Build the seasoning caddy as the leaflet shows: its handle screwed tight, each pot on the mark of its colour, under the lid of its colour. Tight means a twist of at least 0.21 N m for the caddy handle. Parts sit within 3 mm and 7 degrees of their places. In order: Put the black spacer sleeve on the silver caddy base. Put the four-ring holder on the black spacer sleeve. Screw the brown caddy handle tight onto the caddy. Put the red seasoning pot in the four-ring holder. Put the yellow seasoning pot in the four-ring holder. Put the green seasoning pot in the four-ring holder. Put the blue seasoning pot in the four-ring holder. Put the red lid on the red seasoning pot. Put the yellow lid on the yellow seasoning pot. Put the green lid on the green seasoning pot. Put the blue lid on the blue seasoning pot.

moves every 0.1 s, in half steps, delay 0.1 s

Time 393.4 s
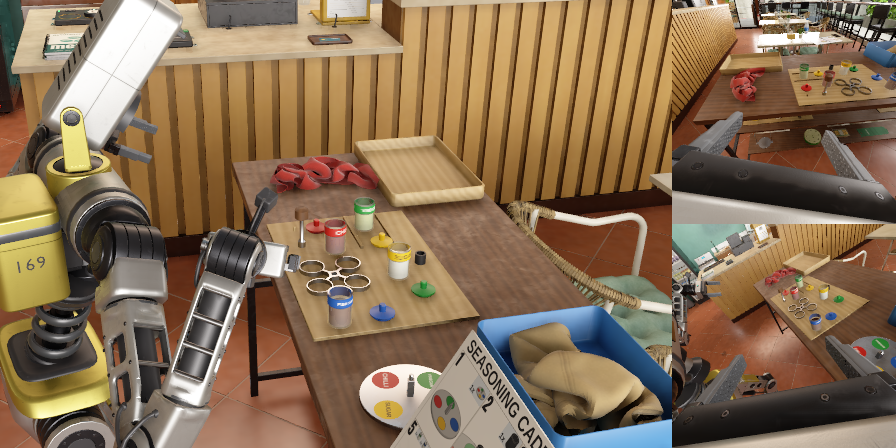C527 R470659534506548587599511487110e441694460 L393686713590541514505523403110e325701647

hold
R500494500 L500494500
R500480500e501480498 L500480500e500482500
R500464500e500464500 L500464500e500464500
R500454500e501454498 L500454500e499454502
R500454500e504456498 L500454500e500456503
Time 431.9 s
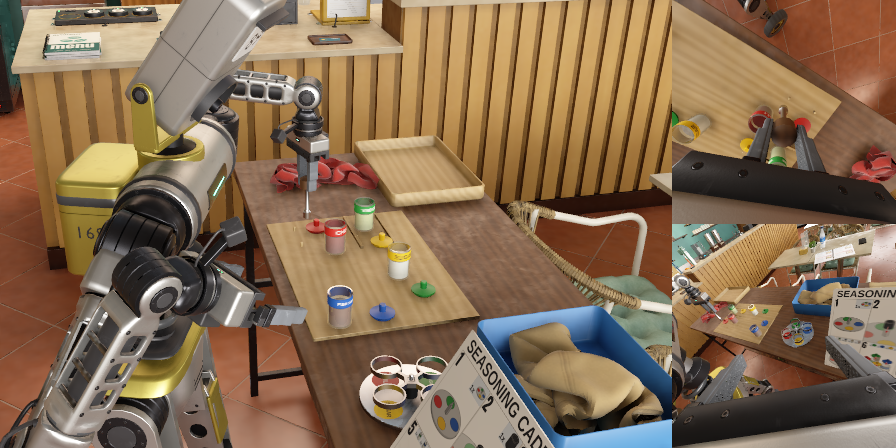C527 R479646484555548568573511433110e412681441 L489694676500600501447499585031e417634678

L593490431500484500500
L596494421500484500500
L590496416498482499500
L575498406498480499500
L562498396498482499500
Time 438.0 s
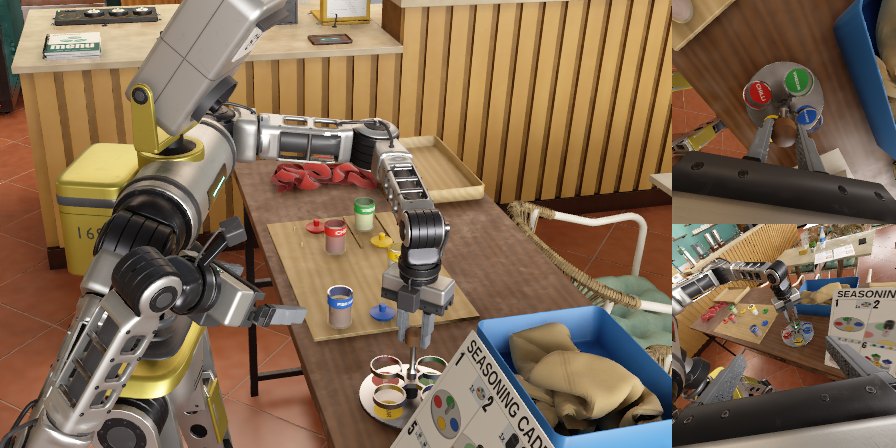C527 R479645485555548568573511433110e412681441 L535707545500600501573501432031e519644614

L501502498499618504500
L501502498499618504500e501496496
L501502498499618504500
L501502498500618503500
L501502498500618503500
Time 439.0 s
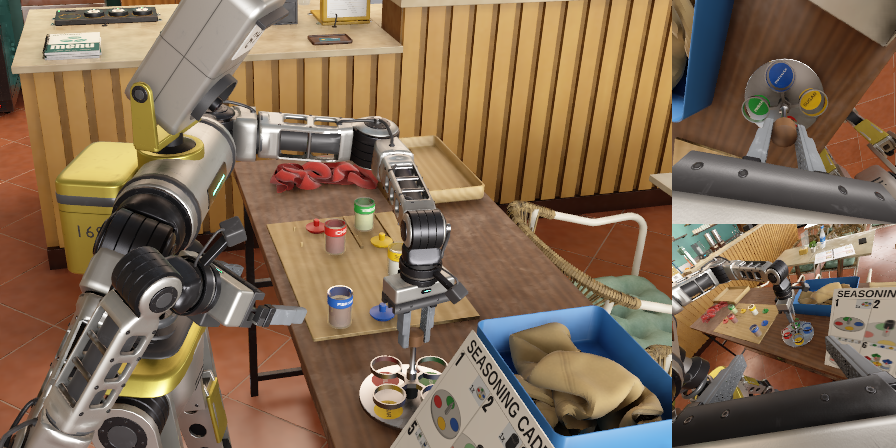C527 R479646485555548568573511433110e412681441 L535707545499600502406500465031e519643613

hold
hold
L501500498500500500500
hold
hold
hold
L500500500
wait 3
L500500500500492500515
L501500498500452500514
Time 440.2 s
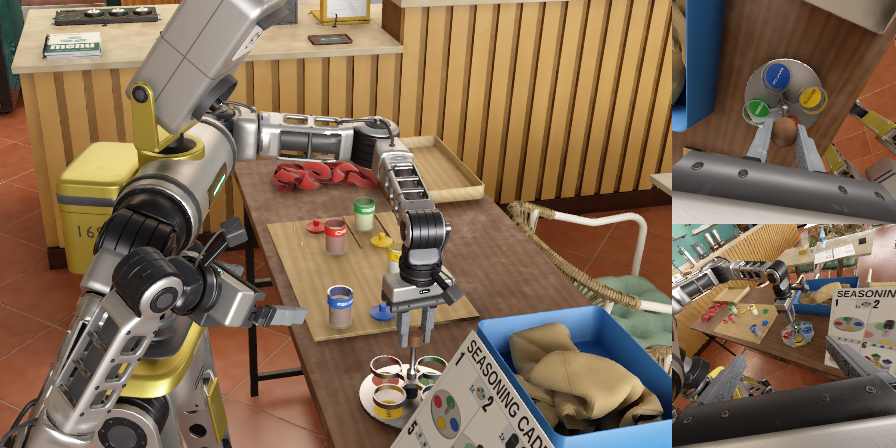C527 R479646484555548568573511433110e412681441 L535707545499600502406500466031e519643614

L501502498500408500500
L501502498501388498500
L500500500501382498500e500500500
L500500500501382498500
L500500500502382497500
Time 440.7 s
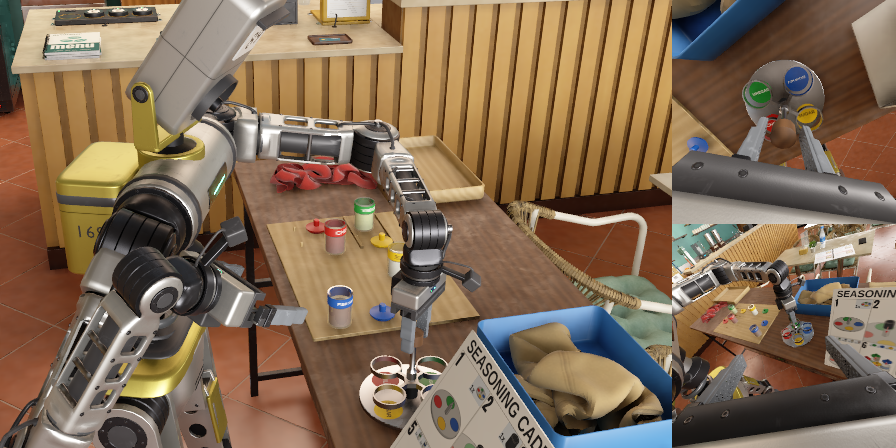C527 R479646484555548568573512433110e412681442 L535707544498600501468500405045e518645614

L500500500502382497500
L498500499501382498500e500502500
L500500500501382498500
L500500500501382498500
L500500500501382498500
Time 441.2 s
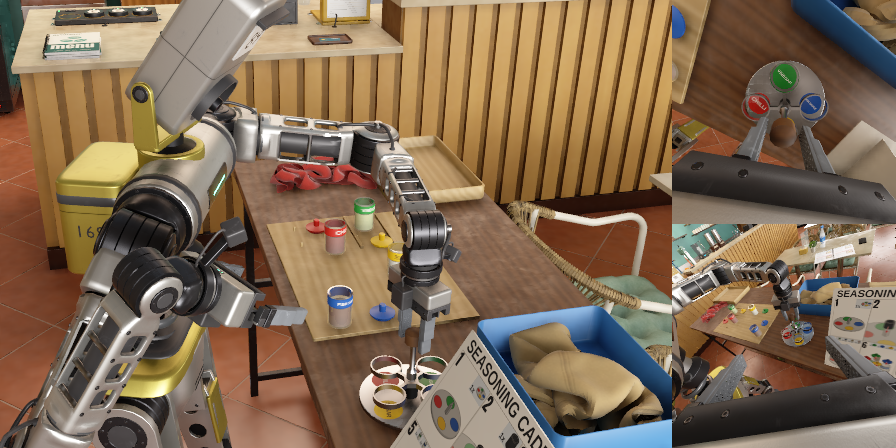C527 R479646484555548568573512433110e412681441 L535707544499600501571502429045e518646614

L500500500501384498500e500502500
L500500500501384498500
L500500500501382498500
L500500500503382500500
L500500500501382498500e500500500
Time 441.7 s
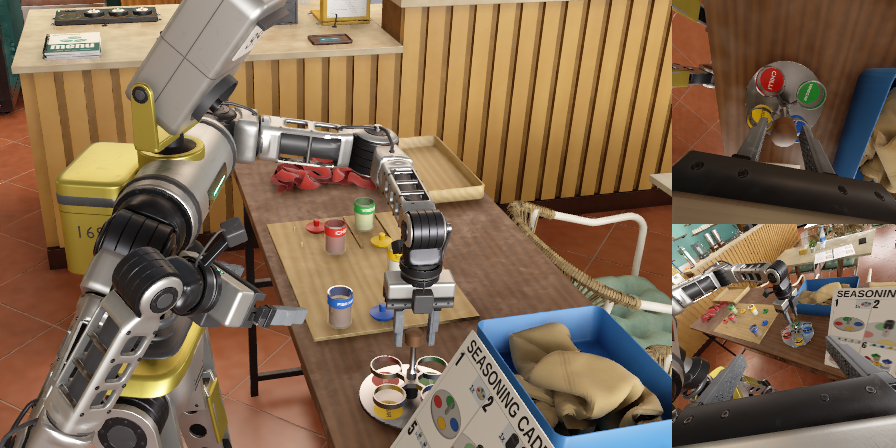C527 R479646484555548568573512433110e412681441 L535707544499600501595501531045e518648614

L500502500501382498500
L500500500501382498500
L500500500501382498500
L500500500501382498500
L500500500501382498500e500504497
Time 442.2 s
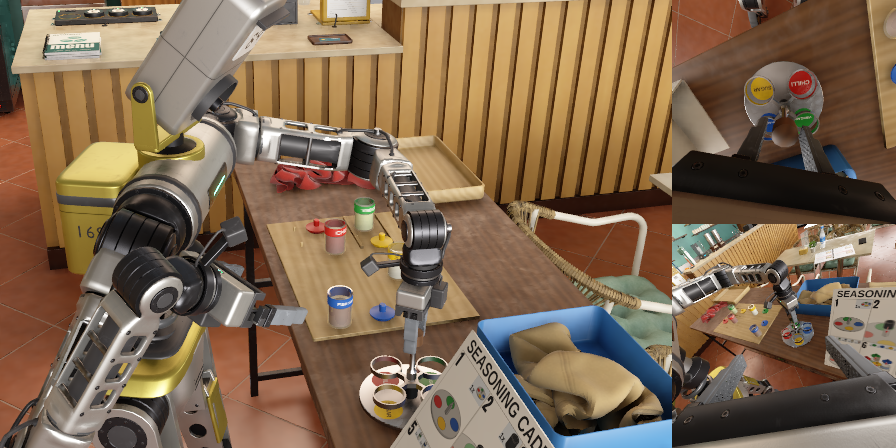C527 R479646484555548568573511433110e412681441 L535707544499600501514499599045e518651614

L500500500501382498500
L500500500501382498500
L500500500501384498500
L500500500501384498500e500506497
L500500500501390498460
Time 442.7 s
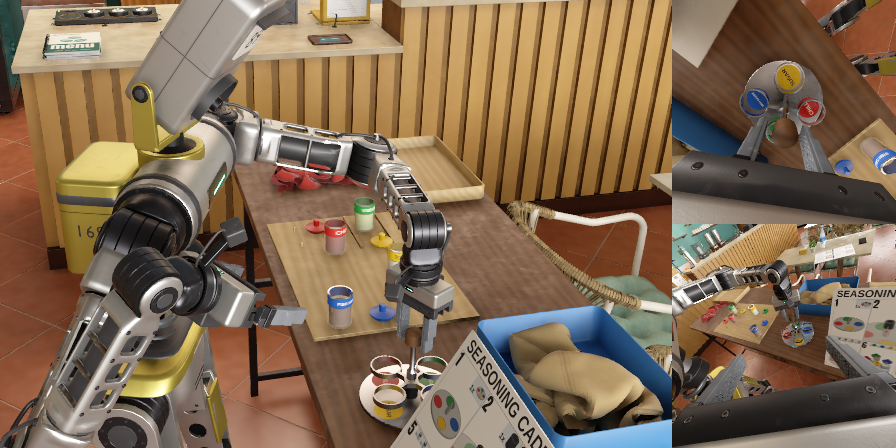C527 R479646484555548568573512433110e412681441 L535707544499600501418499557045e517653614

L500500500501430498460
L500500500500476500469
L501500498500496500500
L501500498500508500500
L501500498500548500500
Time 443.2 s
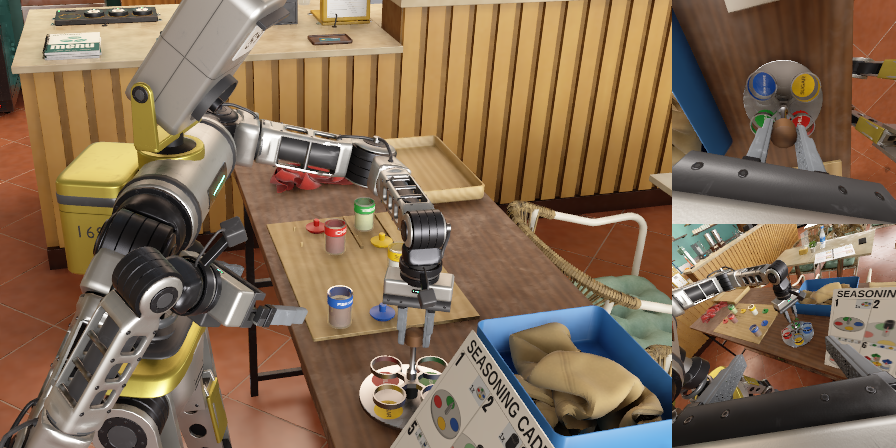C527 R479646485555548568573511433110e412681441 L535707544499600501402499519031e517653614

L501500498499592502500
L501500498499614502500e503486500
L501500498498618503500
L501500498499616504500
L501500498499616504500
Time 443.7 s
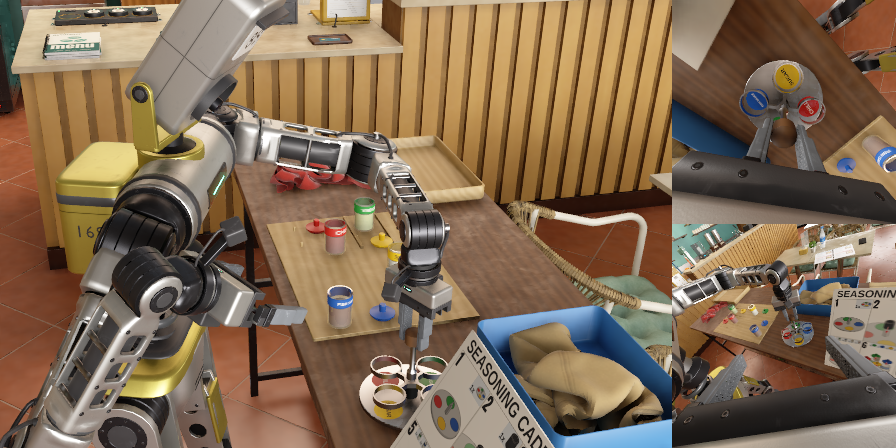C527 R479646485555548568573511433110e412681441 L535707545499600501452499588031e517651614

L501500498499618504500e502486497
L501500498500618503500
L501500498499618502500
L502500497499618502500
L502500497500616503500
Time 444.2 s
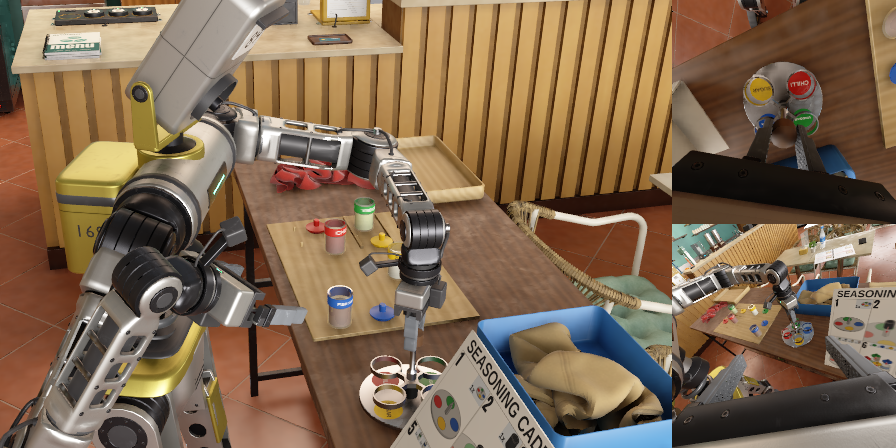C527 R479646485555548568573511433110e412681442 L535707545499600501555500583031e518649614

L502500497498616503500e502488497
L502500497498618503500
L502500497498618503500
L501500496498618503500
L500500497498618503500e501492498
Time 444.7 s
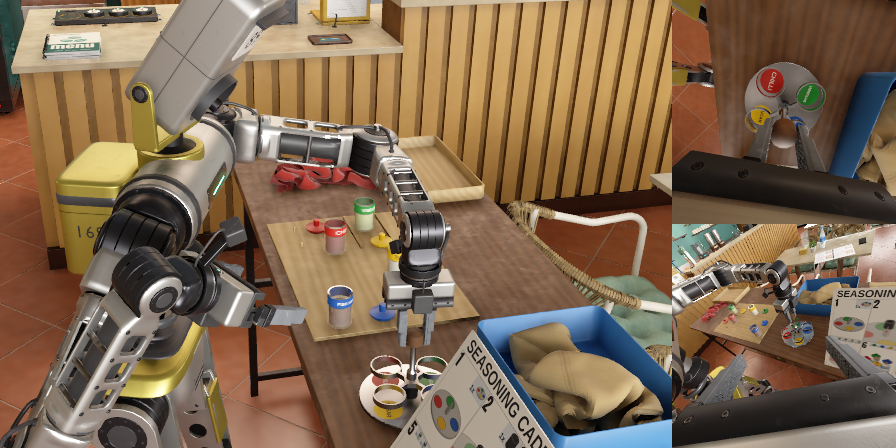C527 R479646485555548568573511433110e412681441 L535707545500600502600501490031e518647614

L500500497498618506500
L500500497498616506500
L500500497499616504500
L500500497499618504500e502488494
L500500497499618504500
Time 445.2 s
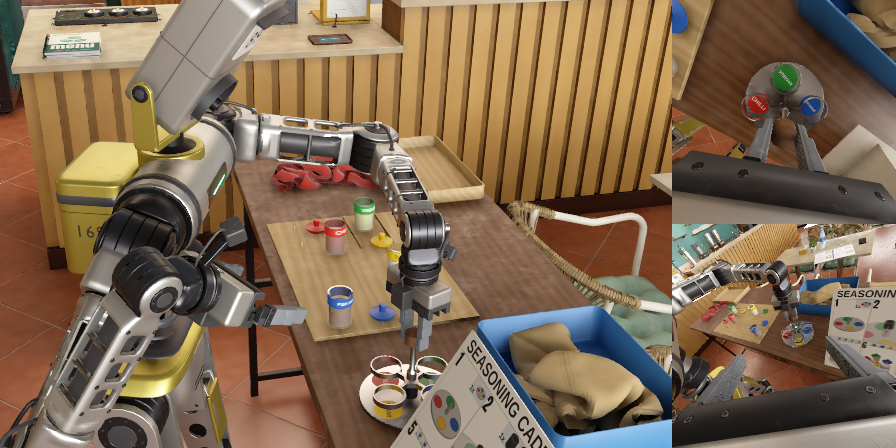C527 R479646485555548568573511433110e412681441 L535707545500600501538501408031e518645614

L500500497499618504500
L500500497499618504500
L500500497500618503500
L500500500499616502500e501490498
L500500500499608502500
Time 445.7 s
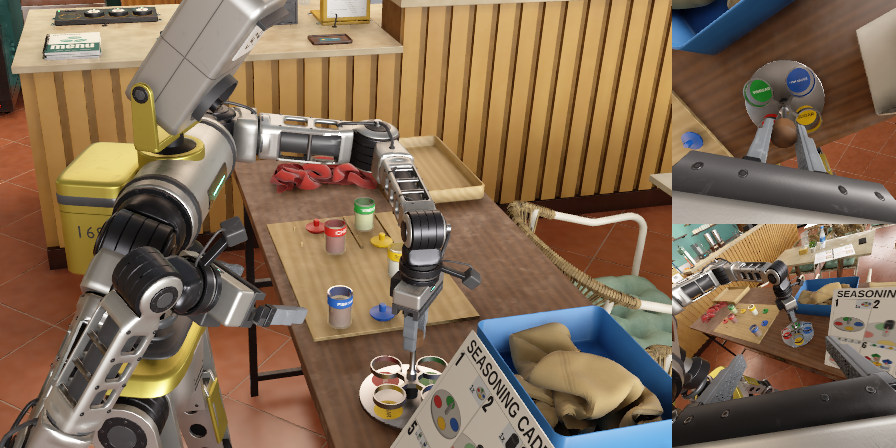C527 R479646485555548568573511433110e412681441 L535707545499600501436500423031e518644614

L500500500500570503500
hold
hold
hold
L500500500500450500515
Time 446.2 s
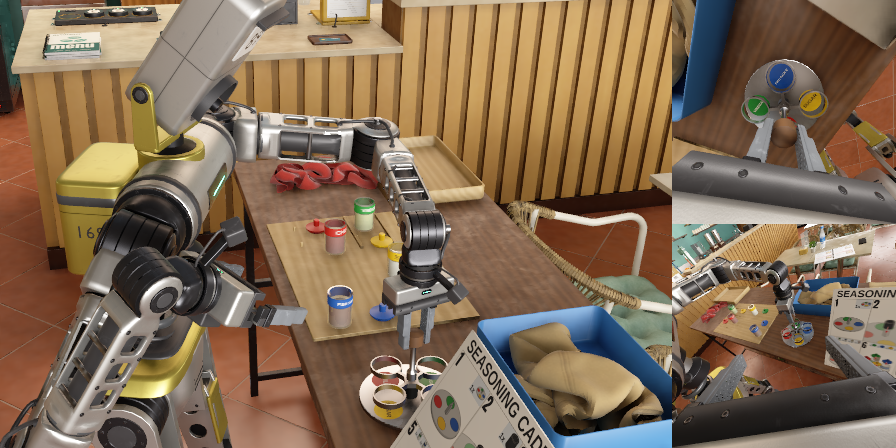C527 R479646484555548568573511433110e412681441 L535707545499600501410500456031e519644614

L500500500500402500514
L500500500500384500500
L500500500501382498500e501498496
L500502500503382500500
L500500500501382498500
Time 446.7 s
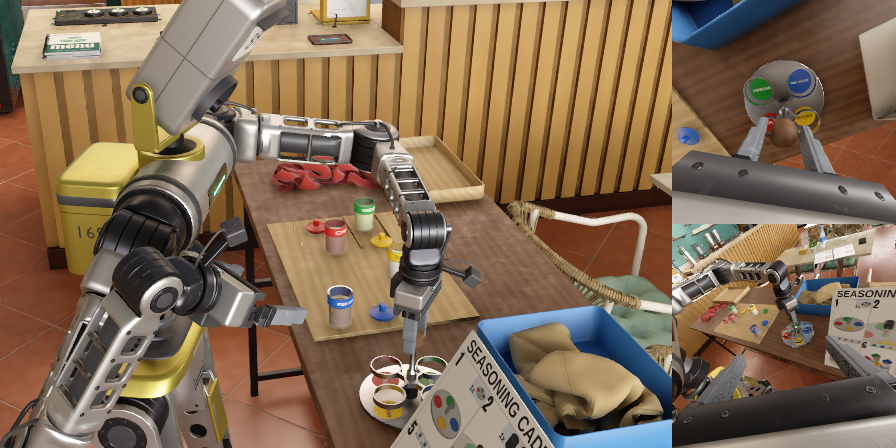C527 R479646484555548568573511433110e412681441 L535707545499600501480501402045e518645614

L500500500501382498500
L500500500501382498500
L498500499501382498500e501498496
L500500500501384498500
L500500500501384498500
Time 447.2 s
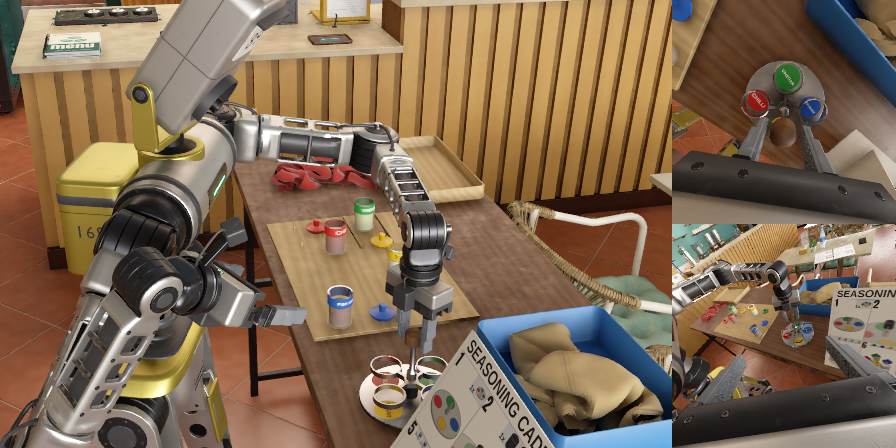C527 R479646484555548568573512433110e412681441 L535707544499600501579501439045e518646614

L500500500503382500500
L500500500503382500500
L500500500501382498500e500502500
L500500500501382498500
L500500500501382498500
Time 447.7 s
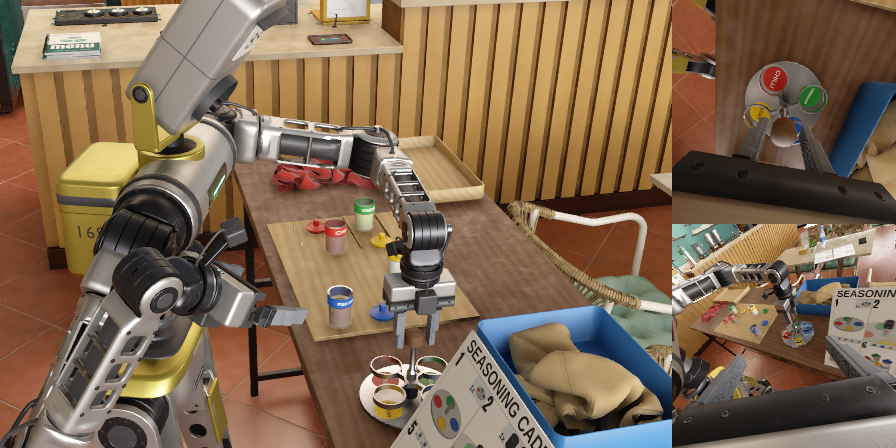C527 R479646484555548568573512433110e412681441 L535707544499600501590501543045e518648614

L500500500501382498500
L500500500501382498500
L500500500502382497500e500504497
L500500500501382498500
L500500500501384498500
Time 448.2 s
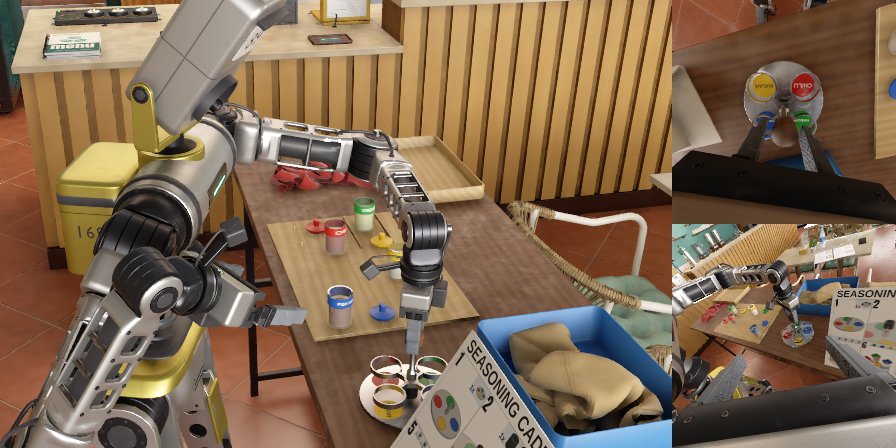C527 R479646484555548568573512433110e412681441 L535707544499600501501499600045e518650614

L499502502501384498500e498508499
L500500500501382498500
L500500500501382498500
L500500500501382498500e498510499
L500500500501390498460
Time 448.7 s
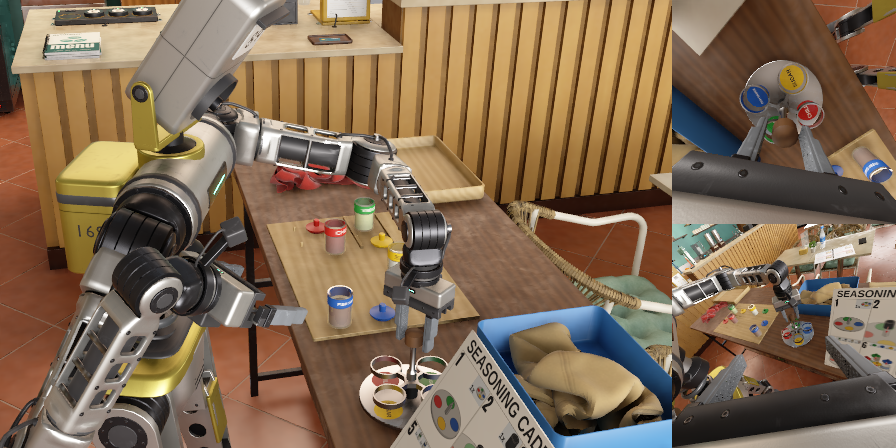C527 R479646484555548568573512433110e412681442 L535707544499600501411498546045e517653614

L500500500501432498460
L500500500500476500460
L501500498500496500500
L501500498500508500500
L501500498500550500500
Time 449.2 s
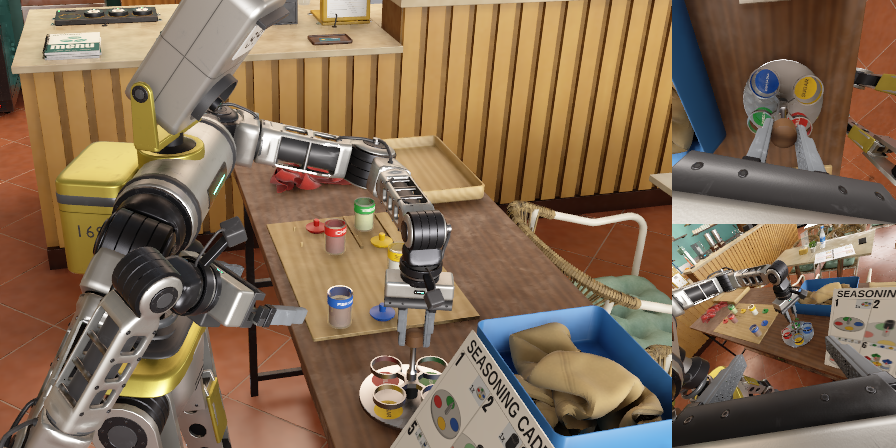C527 R479646485555548568573511433110e412681442 L535707545499600501400499507031e517654614

L501500498499594502500e503488500
L501500498499614502500
L501500498498618503500
L501500498498620503500e503486500
L501500498499620504500
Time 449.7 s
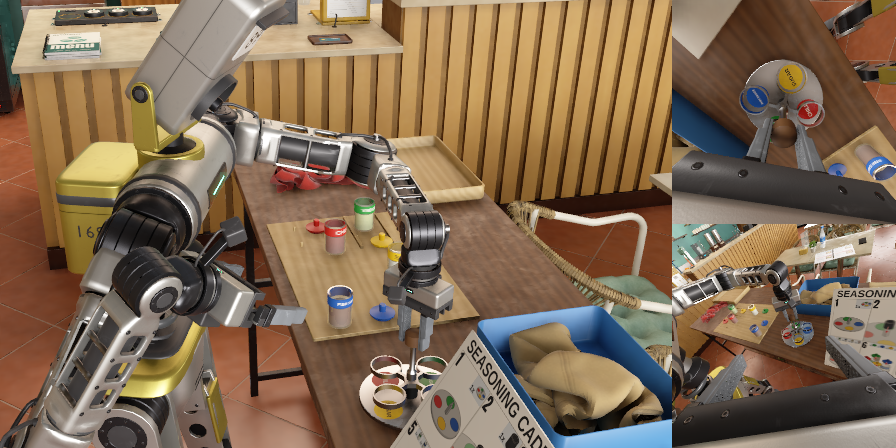C527 R479646485555548568573511433110e412681441 L535707545500600501443499582031e517651614

L501500498499620504500
L501500498499620504500
L501500498500620503500e502488497
L501500498499620502500
L501500498499620502500
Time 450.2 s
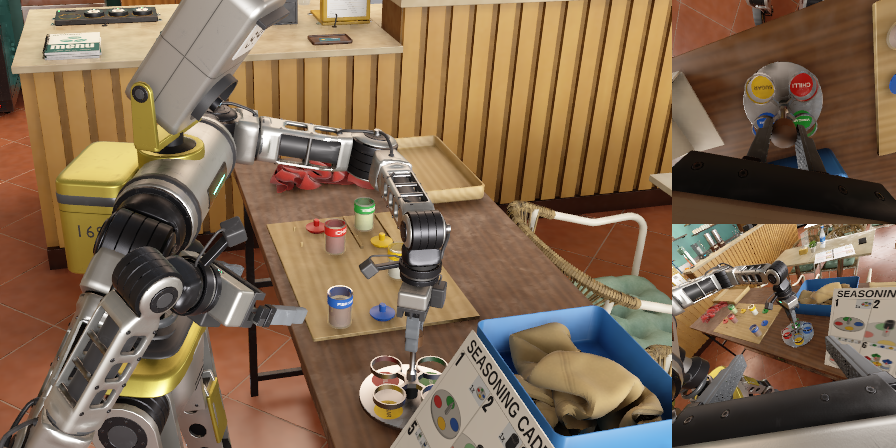C527 R479646485555548568573511433110e412681441 L535707545499600501548499588031e518649614

L501500498499618502500e501492498
L501500498498618503500
L501500498499620504500
L501500498499620504500e501488498
L501500498499620504500
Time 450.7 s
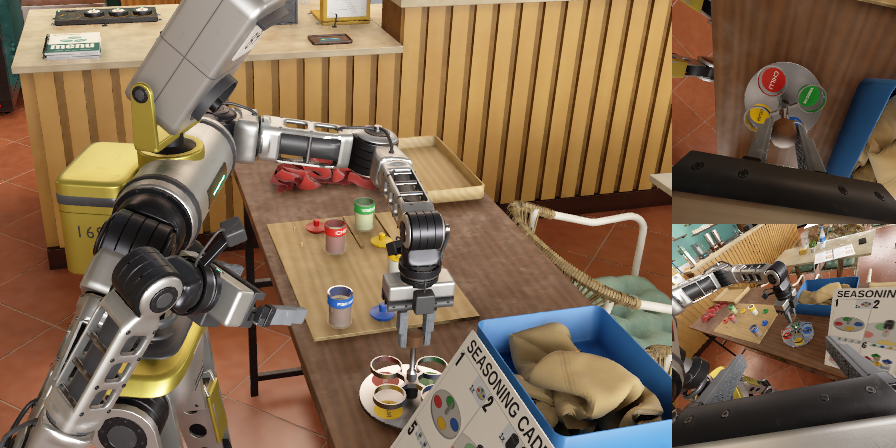C527 R479646485555548568573511433110e412681441 L535707545500600501600500496031e518647614

L500500497499620504500
L500500497499620504500
L500500497498620506500e501492498
L500500497498620506500
L501500498499620504500
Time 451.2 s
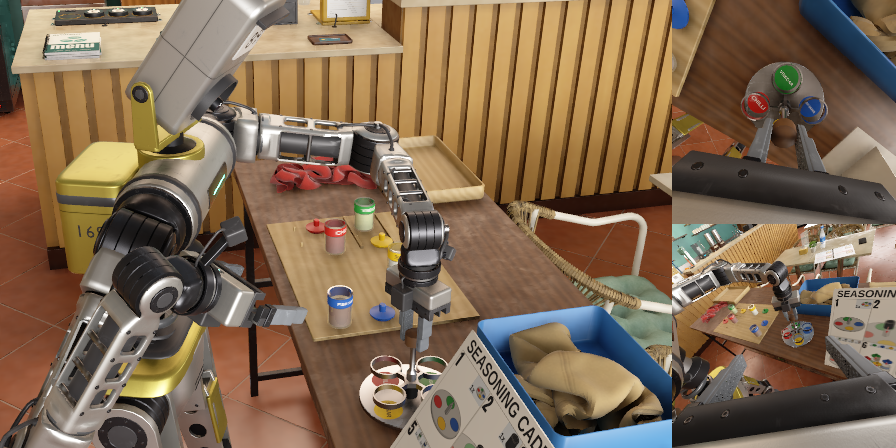C527 R479646485555548568573511433110e412681441 L535707545500600501541501409031e518645614

L501500498500620503500
L501500498500618503500e501492496
L501500498500618503500
L501500498500620503500
L501500498499612502500
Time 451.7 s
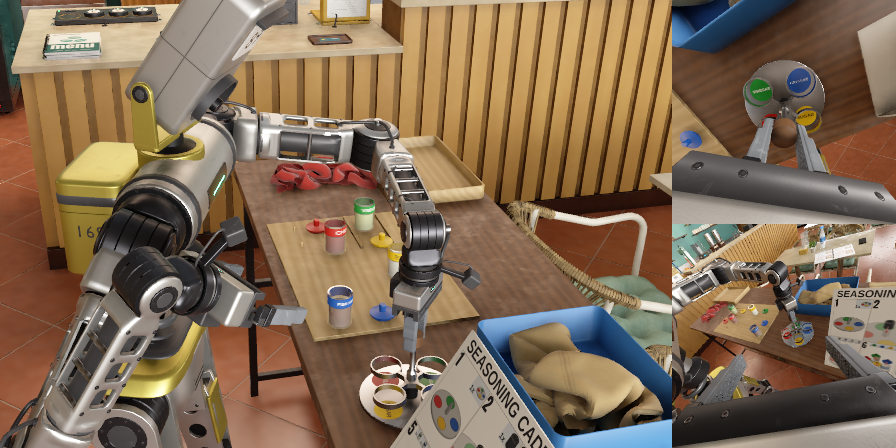C527 R479646484555548568573511433110e412681441 L535707545499600501437500422031e518644614

L501500498499570502500
L501500498499526502500
hold
hold
L501500498500452500515e500498500
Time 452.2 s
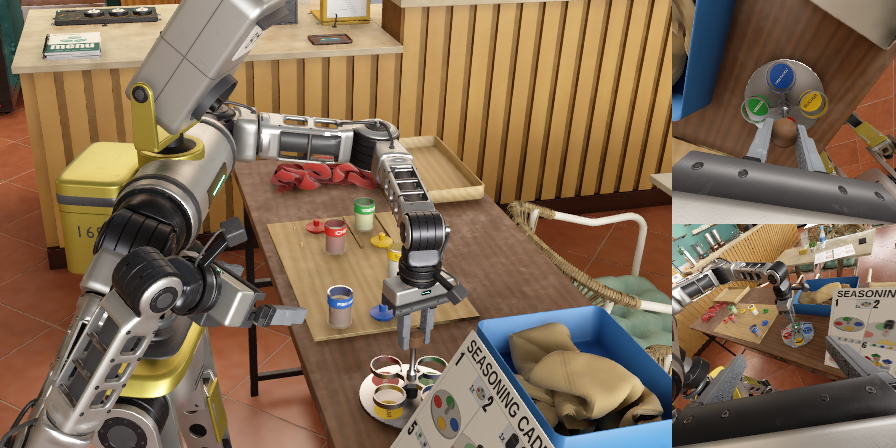C527 R479646485555548568573511433110e412681441 L535707545500600501411500455031e518645614

L501500498500402500514
L500500500500384500500e500500500
L499500502501382498500
L500500500501382498500
L498502499501382498500
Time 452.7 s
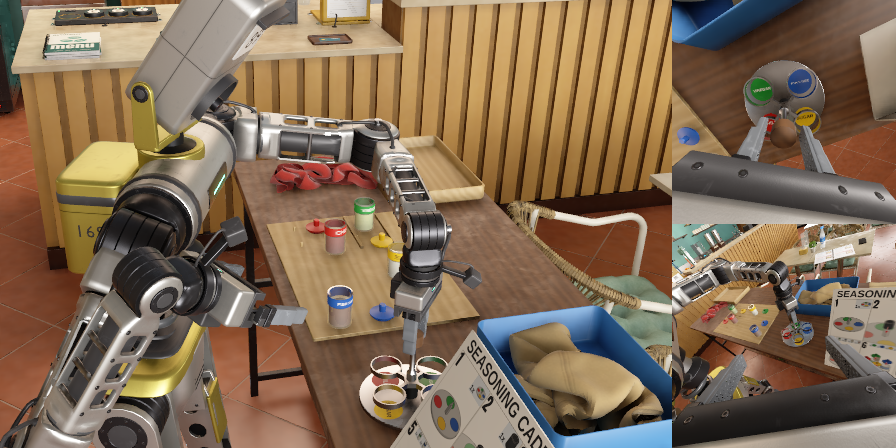C527 R479646484555548568573512433110e412681442 L535707544499600501481501402045e518645614

L500500500501382498500e500502500
L500500500501384498500
L500500500501384498500
L500500500501382498500e500502500
L500500500501382498500
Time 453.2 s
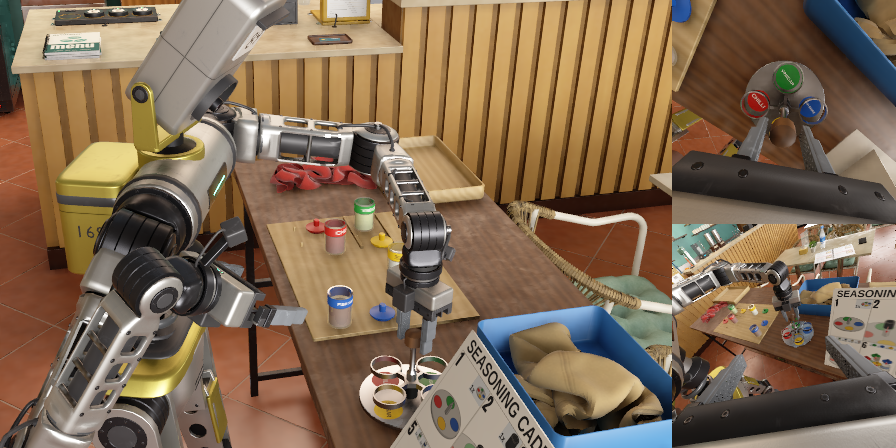C527 R479646484555548568573512433110e412681441 L535708544499600501579501438045e518646614

L500500500501382498500
L500500500501382498500
L499500502501382498500e500502500
L500500500501382498500
L500500500501382498500
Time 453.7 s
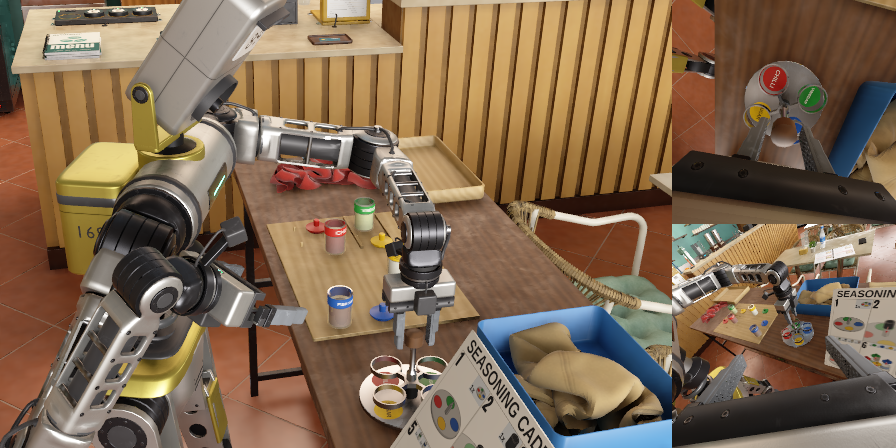C527 R479646484555548568573512433110e412681441 L535708544499600501590500543045e518648614

L500500500501382498500
L500500500501382498500e500504497
L500500500501382498500
L500500500501384498500
L500500500501384498500
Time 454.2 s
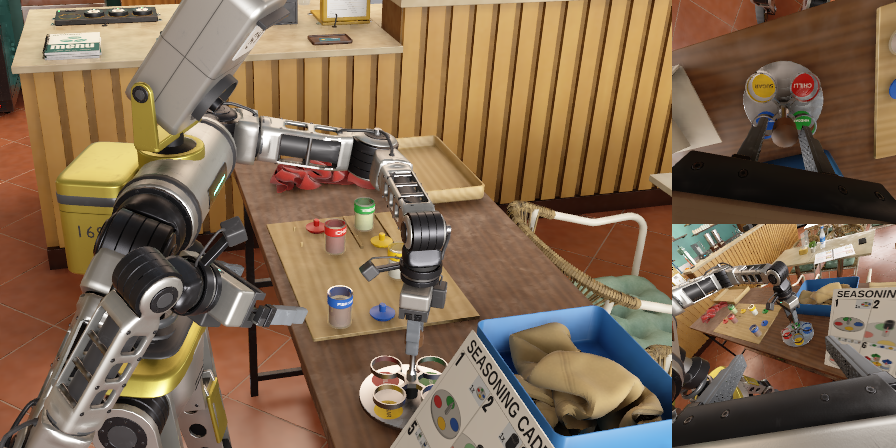C527 R479646484555548568573512433110e412681441 L535707544499600501501499600045e518650614

L500500500501382498500e499506502
L500500500501382498500
L500500500501382498500
L500500500501382498500
L500500500501390498460e498508499
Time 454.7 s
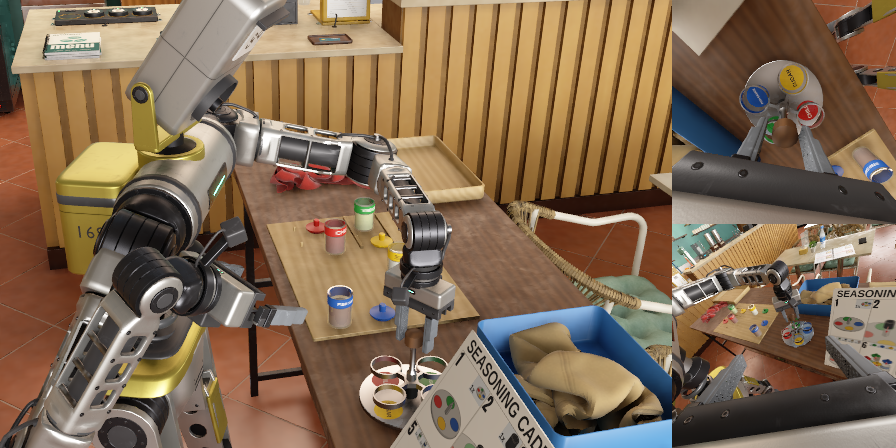C527 R479646484555548568573512433110e412681441 L535707544499600501411498546045e517654614

L500502500501432498460
L501500498501476498469
L501500498500496500500
L501500498500508500500
L501500498499550502500
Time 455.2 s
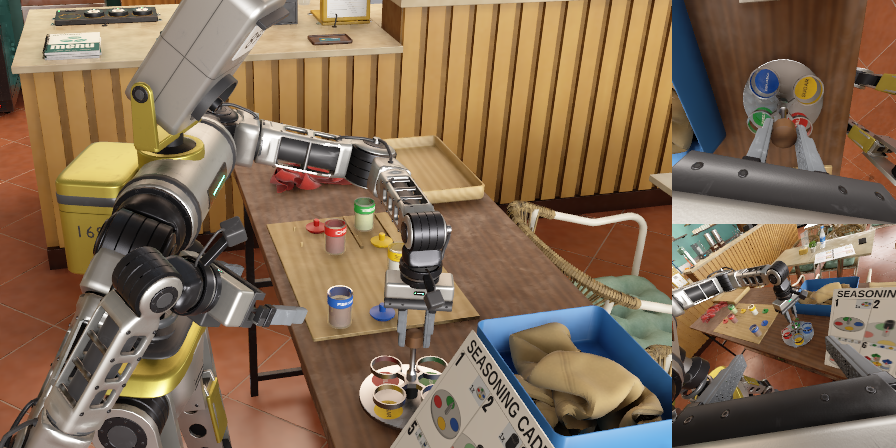C527 R479646485555548568573511433110e412681441 L535707545499600501400499506031e517654614

L501500498499594502500
L501500498498616503500e502486504
L501500498498620503500
L501500498498620503500
L501500498499620504500
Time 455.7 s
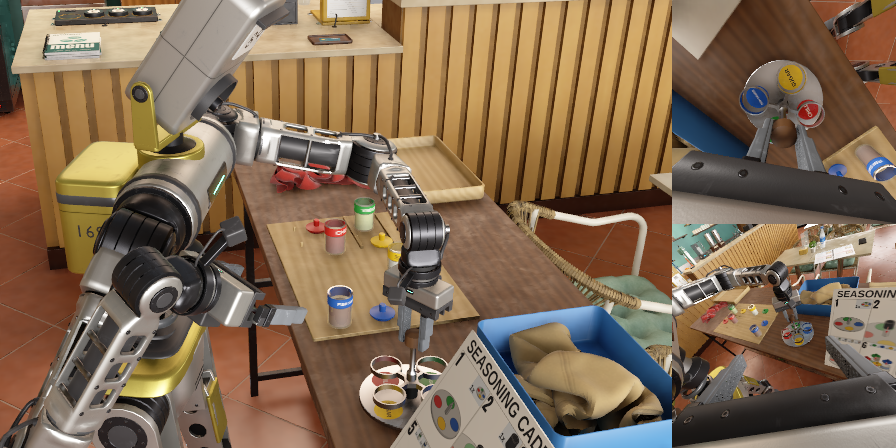C527 R479646485555548568573511433110e412681442 L535708545500600501443499582031e517652614

L501500498499620504500e503484500
L501500498499620504500
L501500498500620503500
L501500498499620502500
L501500498499620502500
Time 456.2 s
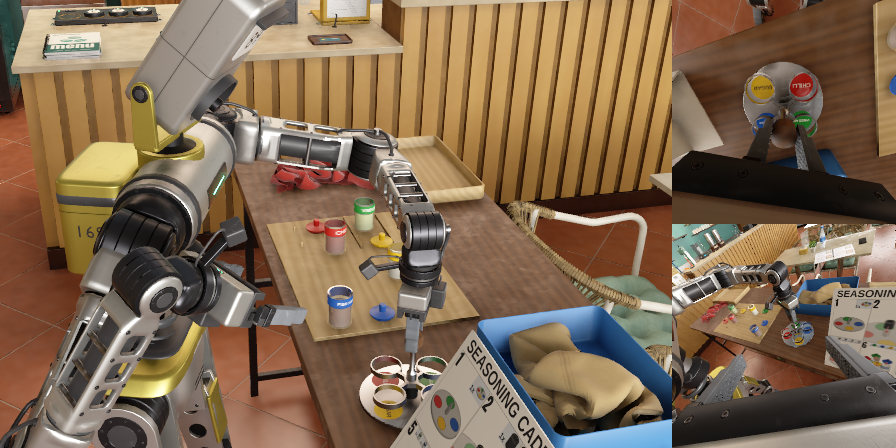C527 R479646485555548568573511433110e412681441 L535708545499600501548499588031e518649614

L501500498498622503500e502488497
L502500497498622503500
L502500497498620503500
L501500498498620503500
L500500497499620504500e501490498
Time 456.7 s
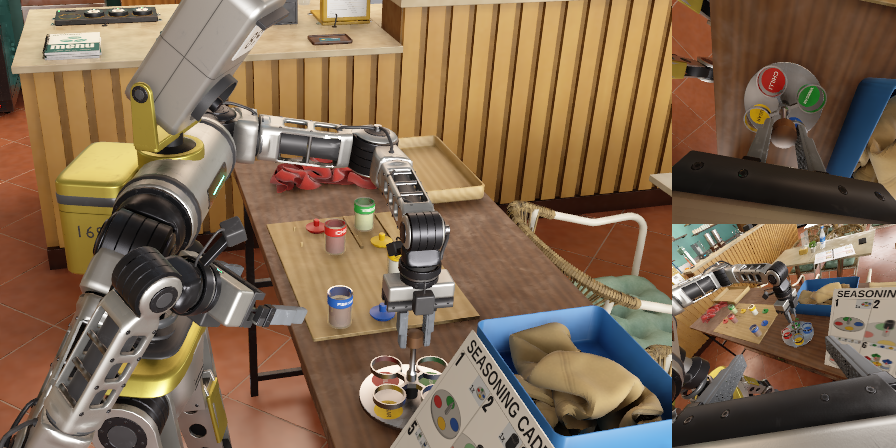C527 R479646485555548568573511433110e412681441 L535708545500600501600500496031e518647614

L500500497499620504500
L500500497499620504500
L500500497499620504500
L500500497499620504500e501494496
L500500497501620506500
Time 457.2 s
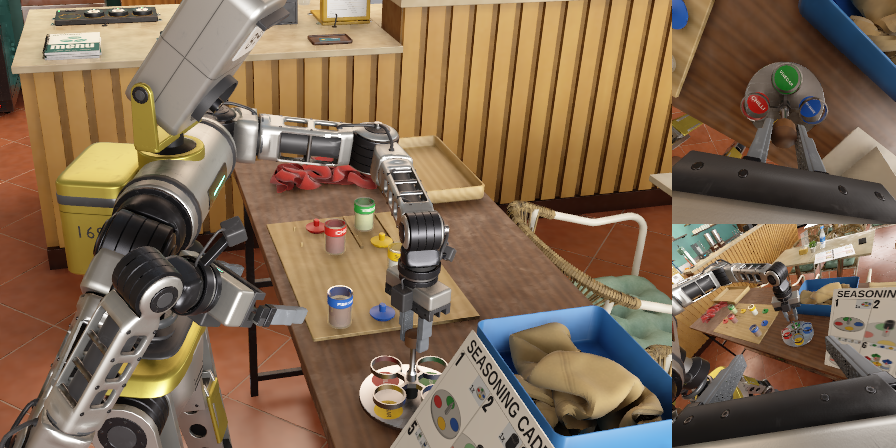C527 R479646485555548568573511433110e412681441 L535708545500600501541501409031e518646614

L500500497501620506500
L500500497499620504500e501494496
L501500498500620503500
L501500498499620502500
L501500498499610502500
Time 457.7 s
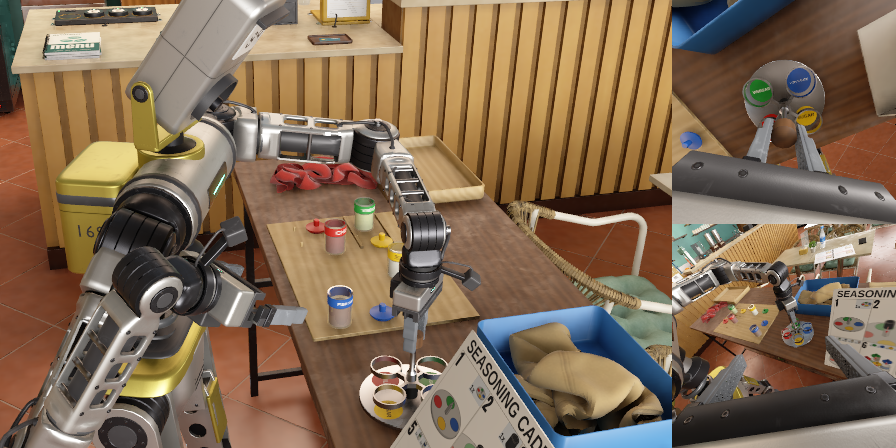C527 R479646485555548568573511433110e412681442 L535708545499600501436500423031e518645614

L501500498499570502500
hold
hold
hold
L500500500499454502515e501494498
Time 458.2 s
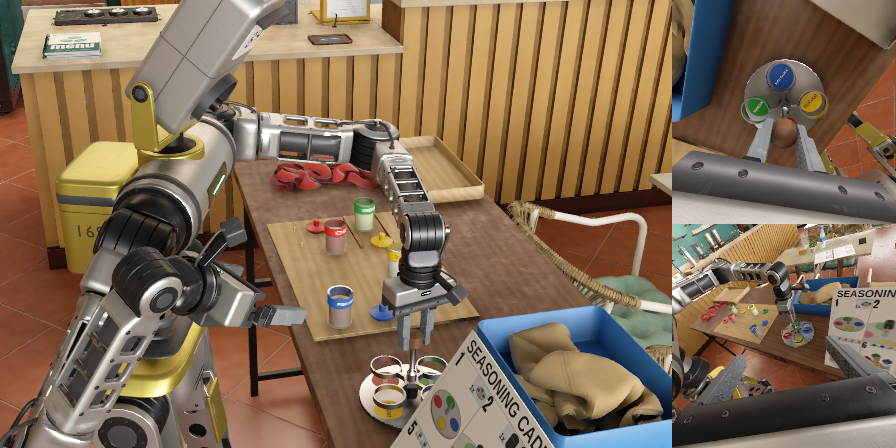C527 R479646485555548568573512433110e412681442 L535708545500600501410500456031e518645614

L500500500500406500514
L500500500501386498500
L500500500501386498500
L500500500501386498500e500500500
L500500500501386498500
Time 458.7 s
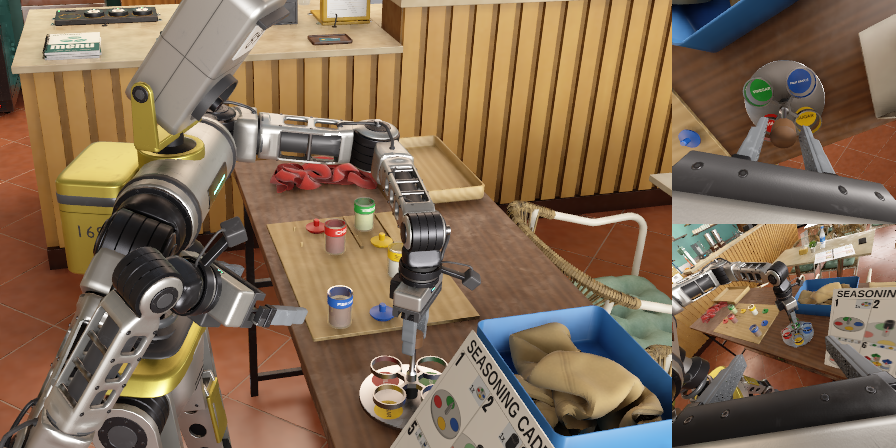C527 R479646484555548568573511433110e412681441 L535708544499600501477501403045e518645614

L500500500501386498500
L500502500501386498500
L500500500501386498500e499506502
L500500500501388498500
L500500500501388498500e500502500
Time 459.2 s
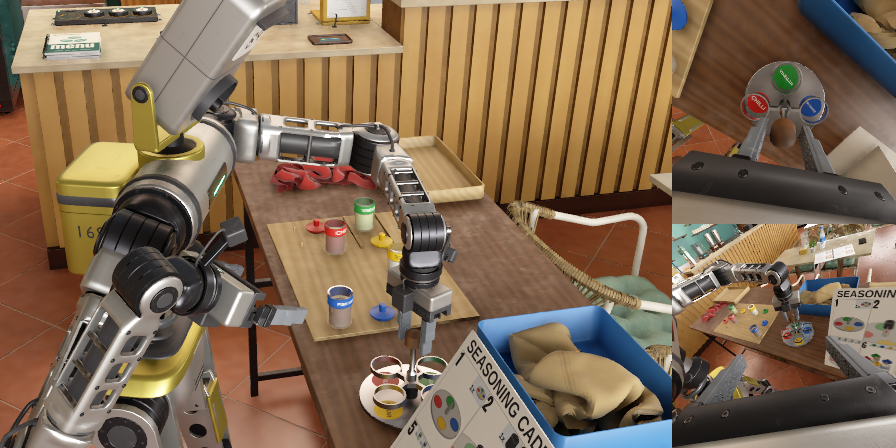C527 R479646484555548568573511433110e412681442 L535708544499600501575501433045e518647614

L500500500501386498500
L500500500501386498500
L500500500501386498500e499506502
L500500500501386498500
L500500500501386498500
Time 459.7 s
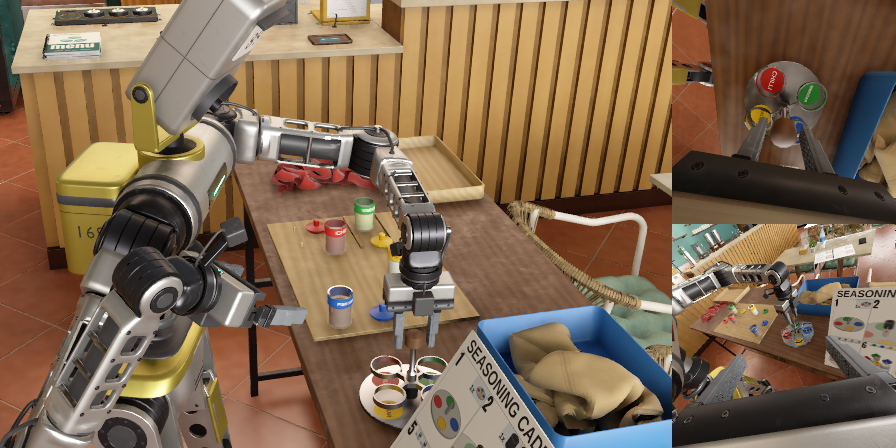C527 R479646484555548568573511433110e412681441 L535708544499600501594501533045e518648614

L500500500501386498500e499506502
L500500500501386498500
L500500500501386498500
L500502500501386498500e500502500
L500500500501386498500
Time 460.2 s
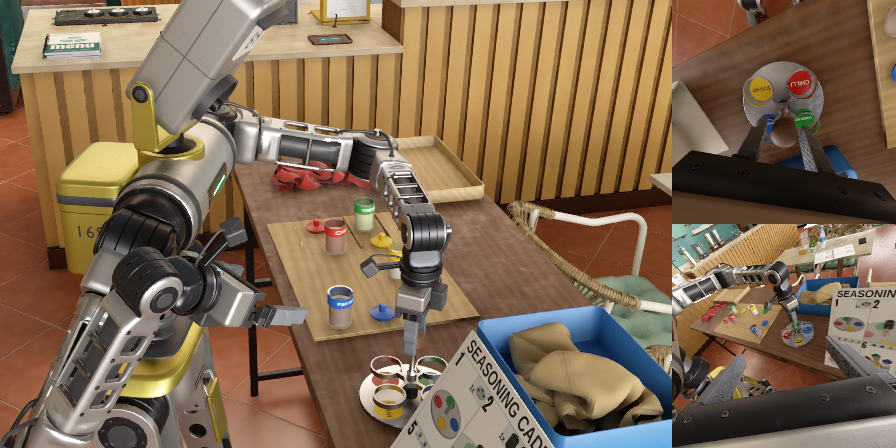C527 R479646484555548568573512433110e412681441 L535708544499600501516499599045e518650614

L500500500501394498460
L498500499500434500460
L500500497500476500468
hold
L500500497500510500500
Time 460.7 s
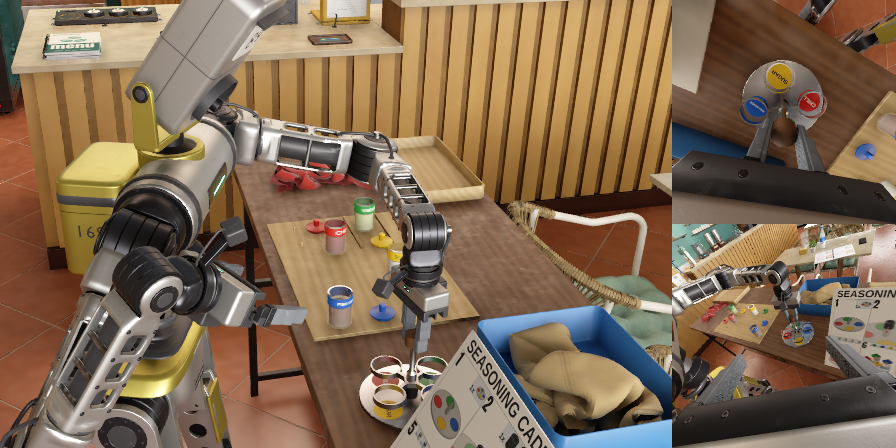C527 R479646485555548568573511433110e412681441 L535708545499600501455498589031e518651614

L500500497500548500500
L500500497499588502500
L500500497499608502500e502488497
L498500499499612502500
L498500499498612503500
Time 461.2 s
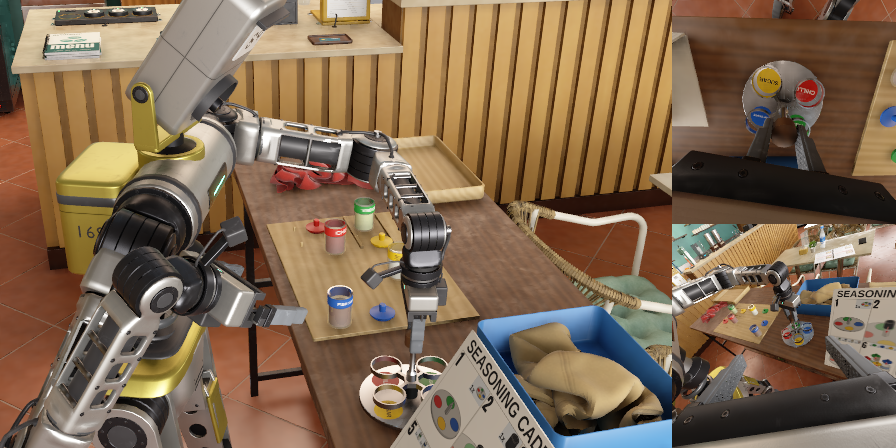C527 R479646485555548568573511433110e412681441 L535708545499600501518499598031e518649614

L498500499498610503500
L498500499499608502500e501492498
L500500500499610502500
L500500500499610504500
L500500500499610504500e501492498
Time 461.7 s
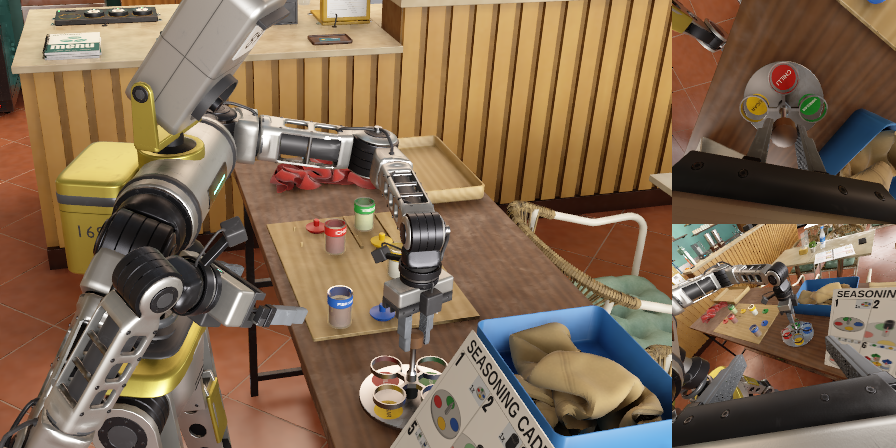C527 R479646484555548568573511433110e412681442 L535708544500600501594500535031e518648614

L500500500499610504500
L500500500499608504500
L500500500499608504500
L500500500499610504500e501492498
L502500501499610504500
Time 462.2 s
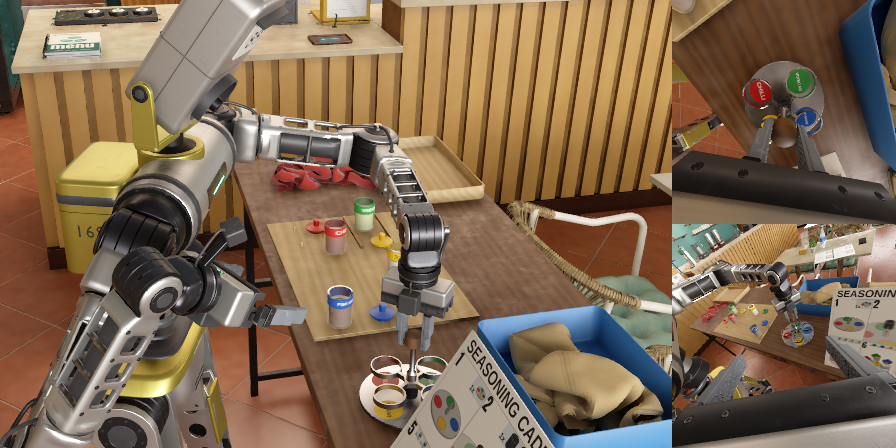C527 R479646485555548568573511433110e412681442 L535708544500600501578501438031e518646614

L503500500499610504500
L503500500500610503500
L503502500500610503500e501492496
L501502498500612503500
L498502499500606503500
